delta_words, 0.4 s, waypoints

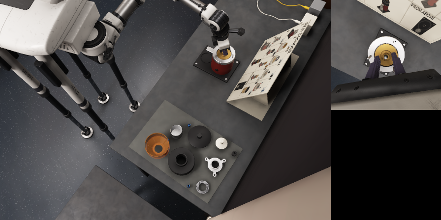R 183 1165 778, 21 98 3, 13 0 -99, 31. Base. Camera 1324, -8 92 38, 100 8 0

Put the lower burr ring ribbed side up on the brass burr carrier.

R left 13 up 35 near 63 tipnear 1 cw 6 open 40 B500500500
